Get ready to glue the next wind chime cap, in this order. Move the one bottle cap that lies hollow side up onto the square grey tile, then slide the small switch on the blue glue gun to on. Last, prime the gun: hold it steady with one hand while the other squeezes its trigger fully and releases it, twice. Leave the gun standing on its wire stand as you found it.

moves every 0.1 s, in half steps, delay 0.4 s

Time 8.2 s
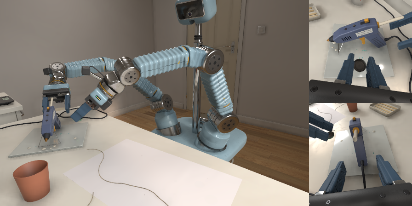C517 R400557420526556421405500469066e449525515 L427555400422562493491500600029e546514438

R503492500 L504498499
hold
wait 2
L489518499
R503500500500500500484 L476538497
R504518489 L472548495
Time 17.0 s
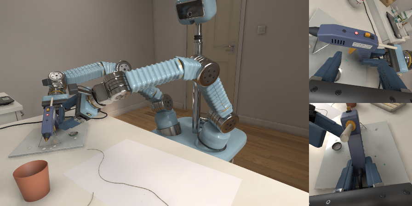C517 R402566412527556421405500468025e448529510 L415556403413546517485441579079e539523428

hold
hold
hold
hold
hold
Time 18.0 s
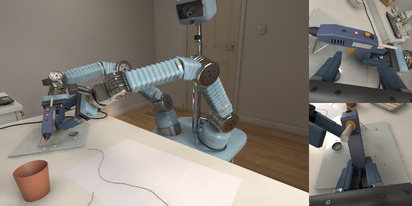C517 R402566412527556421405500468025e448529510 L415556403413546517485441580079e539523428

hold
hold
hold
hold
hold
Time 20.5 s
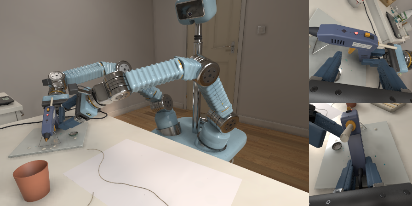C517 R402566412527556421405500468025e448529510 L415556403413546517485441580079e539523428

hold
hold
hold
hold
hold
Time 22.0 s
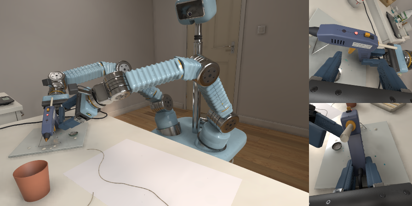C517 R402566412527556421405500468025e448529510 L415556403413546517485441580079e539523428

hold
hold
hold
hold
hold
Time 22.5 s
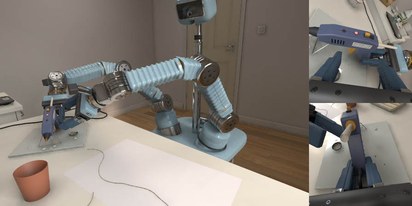C517 R402566412527556421405500468025e448529510 L415556403413546517485441580079e539523428

hold
hold
hold
hold
hold
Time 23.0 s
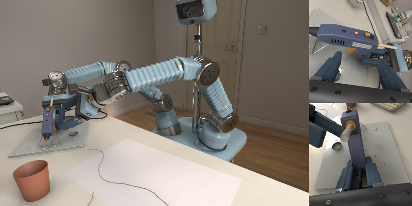C517 R402566412527556421405500468025e448529510 L415556403413546517485441580079e539523428

hold
hold
hold
hold
hold
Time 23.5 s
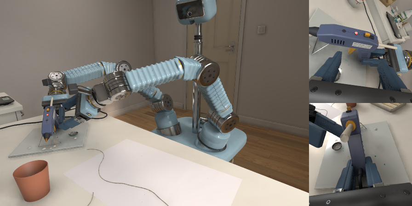C517 R402566412527556421405500468025e448529510 L415556403413546517485441580079e539523428

hold
hold
hold
hold
hold
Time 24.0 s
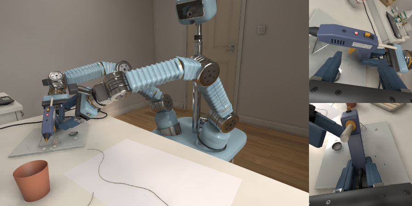C517 R402566412527556421405500468025e448529510 L415556403413546517485441580079e539523428

hold
hold
hold
hold
hold
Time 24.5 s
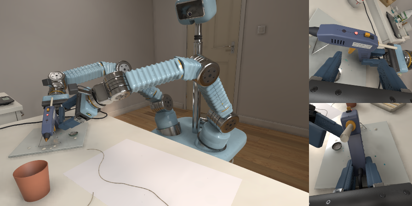C517 R402566412527556421405500468025e448529510 L415556403413546517485441580079e539523428

hold
hold
hold
hold
hold
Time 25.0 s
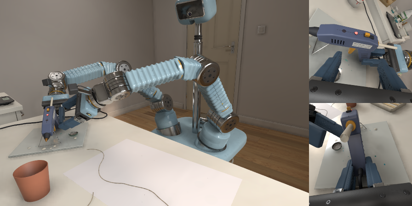C517 R402566412527556421405500468025e448529510 L415556403413546517485441580079e539523428

hold
hold
hold
hold
hold
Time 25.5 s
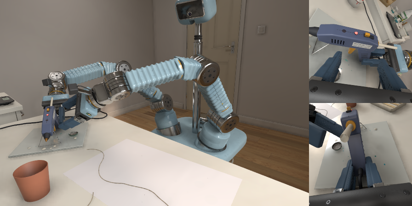C517 R402566412527556421405500468025e448529510 L415556403413546517485441580079e539523428

hold
hold
hold
hold
hold
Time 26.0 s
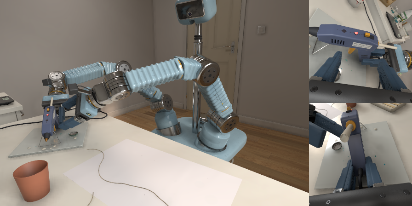C517 R402566412527556421405500468025e448529510 L415556403413546517485441580079e539523428

hold
hold
hold
hold
hold
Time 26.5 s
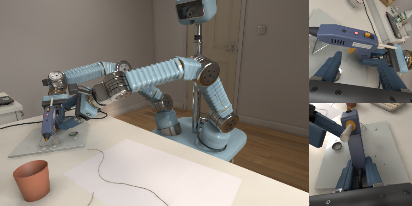C517 R402566412527556421405500468025e448529510 L415556403413546517485441580079e539523428

hold
hold
hold
hold
hold
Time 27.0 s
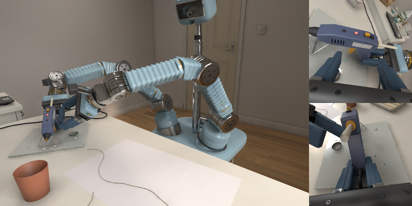C517 R402566412527556421405500468025e448529510 L415556403413546517485441580079e539523428

hold
hold
hold
hold
hold
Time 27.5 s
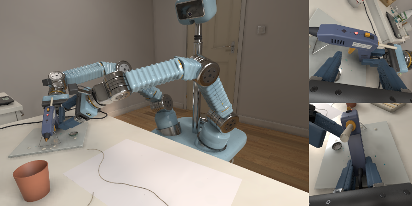C517 R402566412527556421405500468025e448529510 L415556403413546517485441580079e539523428

hold
hold
hold
hold
hold
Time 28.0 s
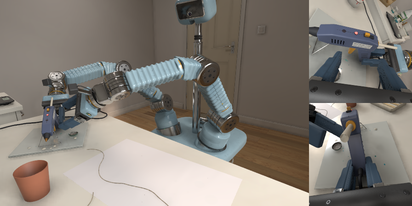C517 R402566412527556421405500468025e448529510 L415556403413546517485441580079e539523428

hold
hold
hold
hold
hold
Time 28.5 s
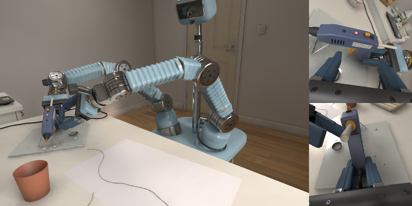C517 R402566412527556421405500468025e448529510 L415556403413546517485441580079e539523428

hold
hold
hold
hold
hold
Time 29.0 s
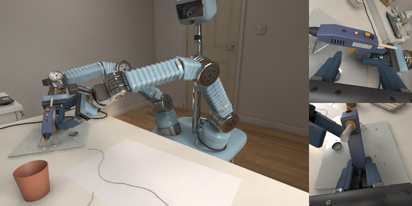C517 R402566412527556421405500468025e448529510 L415556403413546517485441580079e539523428

hold
hold
hold
hold
hold
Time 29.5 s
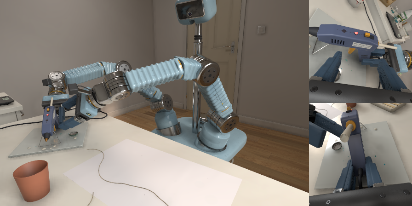C517 R402566412527556421405500468025e448529510 L415556403413546517485441580079e539523428

hold
hold
hold
hold
hold
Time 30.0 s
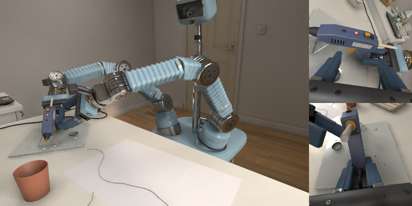C517 R402566412527556421405500468025e448529510 L415556403413546517485441580079e539523428

hold
hold
hold
hold
hold
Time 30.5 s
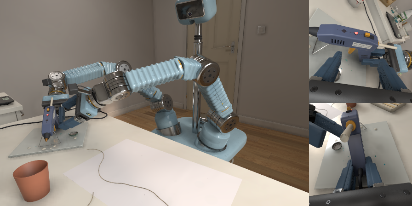C517 R402566412527556421405500468025e448529510 L415556403413546517485441580079e539523428

hold
hold
hold
hold
hold
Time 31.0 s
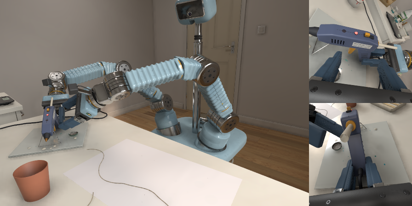C517 R402566412527556421405500468025e448529510 L415556403413546517485441580079e539523428

hold
hold
hold
hold
hold
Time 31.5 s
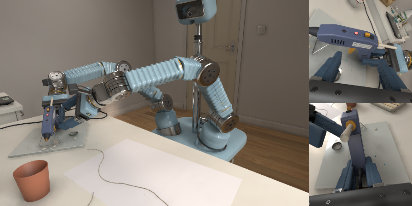C517 R402566412527556421405500468025e448529510 L415556403413546517485441580079e539523428

hold
hold
hold
hold
hold
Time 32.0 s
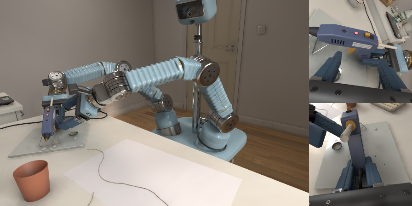C517 R402566412527556421405500468025e448529510 L415556403413546517485441580079e539523428

hold
hold
hold
hold
hold
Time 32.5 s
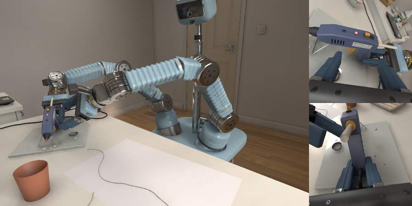C517 R402566412527556421405500468025e448529510 L415556403413546517485441580079e539523428

hold
hold
hold
hold
hold
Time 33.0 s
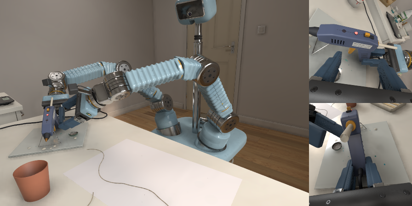C517 R402566412527556421405500468025e448529510 L415556403413546517485441580079e539523428

hold
hold
hold
hold
hold
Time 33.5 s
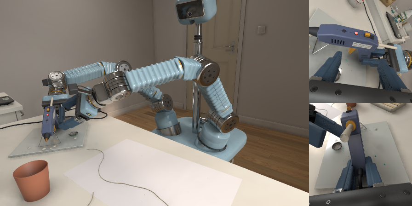C517 R402566412527556421405500468025e448529510 L415556403413546517485441580079e539523428

hold
hold
hold
hold
hold
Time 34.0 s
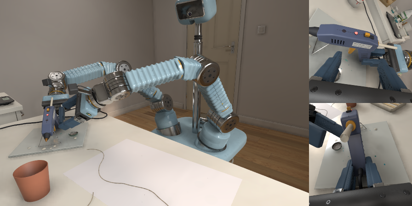C517 R402566412527556421405500468025e448529510 L415556403413546517485441580079e539523428

hold
hold
hold
hold
hold
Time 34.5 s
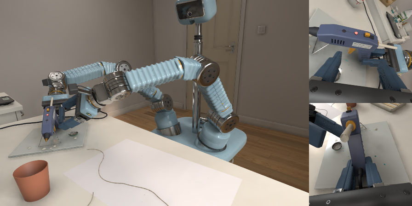C517 R402566412527556421405500468025e448529510 L415556403413546517485441580079e539523428

hold
hold
hold
hold
hold
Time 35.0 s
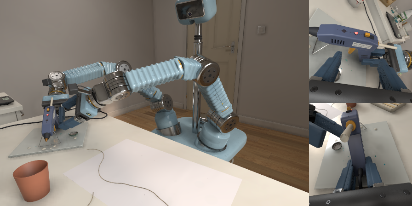C517 R402566412527556421405500468025e448529510 L415556403413546517485441580079e539523428

hold
hold
hold
hold
hold
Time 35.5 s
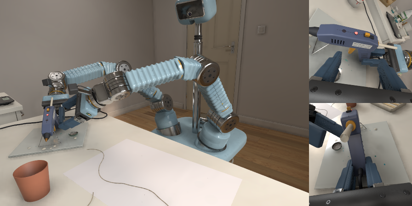C517 R402566412527556421405500468025e448529510 L415556403413546517485441580079e539523428

hold
hold
hold
hold
hold
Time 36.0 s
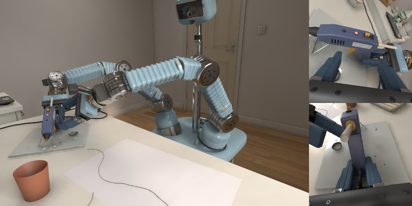C517 R402566412527556421405500468025e448529510 L415556403413546517485441580079e539523428

hold
hold
hold
hold
hold
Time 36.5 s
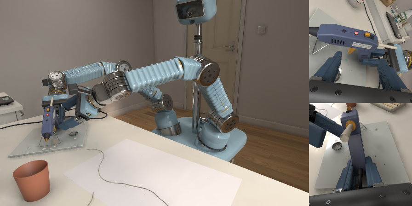C517 R402566412527556421405500468025e448529510 L415556403413546517485441580079e539523428

hold
hold
hold
hold
hold
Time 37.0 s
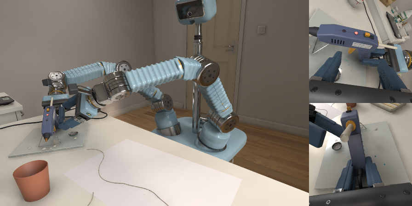C517 R402566412527556421405500468025e448529510 L415556403413546517485441580079e539523428

hold
hold
hold
hold
hold
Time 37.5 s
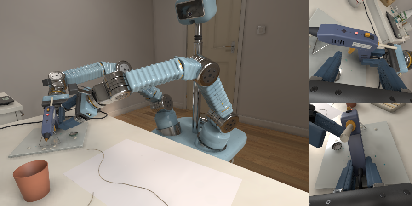C517 R402566412527556421405500468025e448529510 L415556403413546517485441580079e539523428

hold
hold
hold
hold
hold
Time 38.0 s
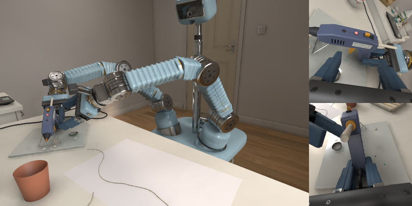C517 R402566412527556421405500468025e448529510 L415556403413546517485441580079e539523428

hold
hold
hold
hold
hold
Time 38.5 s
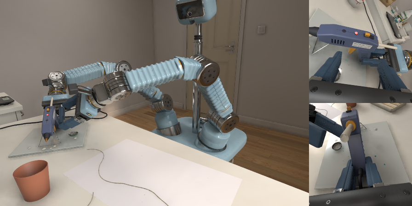C517 R402566412527556421405500468025e448529510 L415556403413546517485441580079e539523428

hold
hold
hold
hold
hold
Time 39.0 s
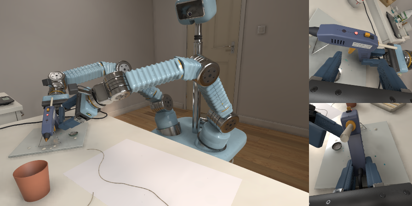C517 R402566412527556421405500468025e448529510 L415556403413546517485441580079e539523428

hold
hold
hold
hold
hold
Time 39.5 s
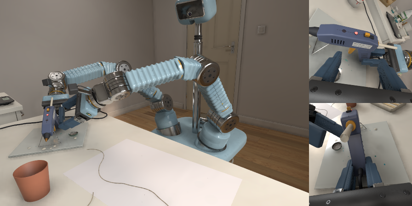C517 R402566412527556421405500468025e448529510 L415556403413546517485441580079e539523428

hold
hold
hold
hold
hold
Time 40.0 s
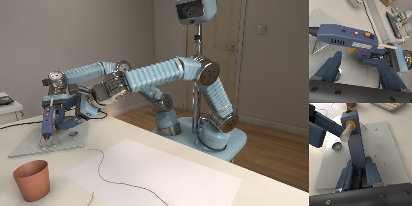C517 R402566412527556421405500468025e448529510 L415556403413546517485441580079e539523428

hold
hold
hold
hold
hold
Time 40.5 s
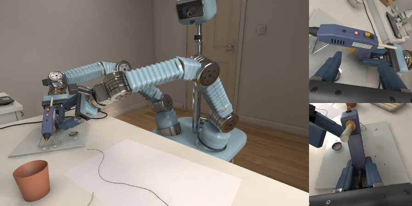C517 R402566412527556421405500468025e448529510 L415556403413546517485441580079e539523428

hold
hold
hold
hold
hold
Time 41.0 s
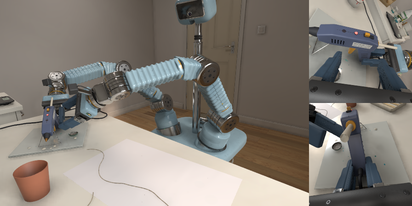C517 R402566412527556421405500468025e448529510 L415556403413546517485441580079e539523428

hold
hold
hold
hold
hold
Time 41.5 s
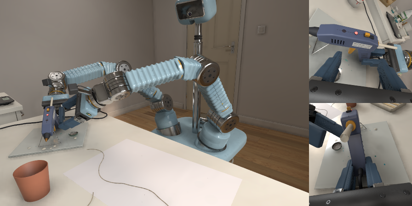C517 R402566412527556421405500468025e448529510 L415556403413546517485441580079e539523428

hold
hold
hold
hold
hold
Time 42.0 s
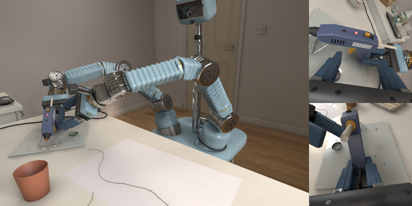C517 R402566412527556421405500468025e448529510 L415556403413546517485441580079e539523428

hold
hold
hold
hold
hold
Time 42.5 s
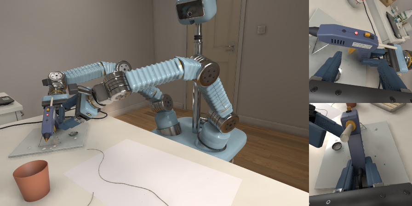C517 R402566412527556421405500468025e448529510 L415556403413546517485441580079e539523428

hold
hold
hold
hold
hold
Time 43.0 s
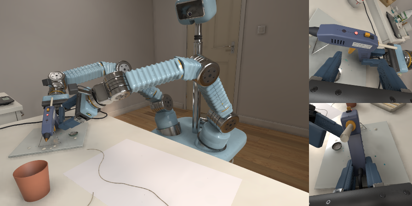C517 R402566412527556421405500468025e448529510 L415556403413546517485441580079e539523428

hold
hold
hold
hold
hold
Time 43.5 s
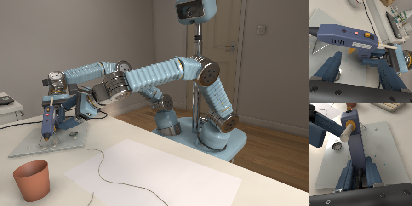C517 R402566412527556421405500468025e448529510 L415556403413546517485441580079e539523428

hold
hold
hold
hold
hold
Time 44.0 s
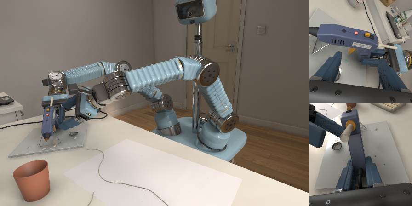C517 R402566412527556421405500468025e448529510 L415556403413546517485441580079e539523428

hold
hold
hold
hold
hold
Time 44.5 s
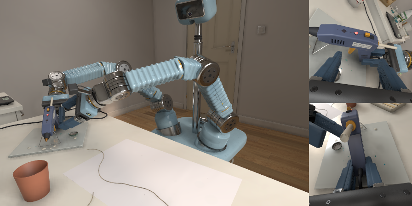C517 R402566412527556421405500468025e448529510 L415556403413546517485441580079e539523428

hold
hold
hold
hold
hold
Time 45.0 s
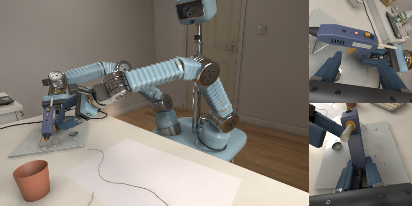C517 R402566412527556421405500468025e448529510 L415556403413546517485441580079e539523428

hold
hold
hold
hold
hold
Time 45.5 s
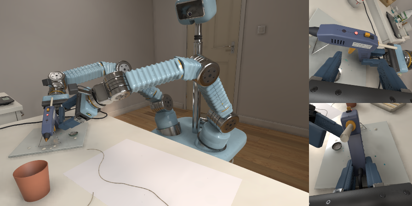C517 R402566412527556421405500468025e448529510 L415556403413546517485441580079e539523428

hold
hold
hold
hold
hold
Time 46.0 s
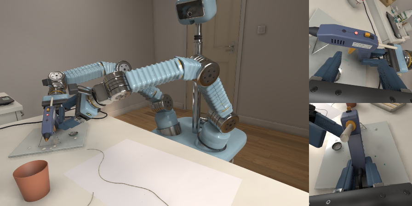C517 R402566412527556421405500468025e448529510 L415556403413546517485441580079e539523428

hold
hold
hold
hold
hold
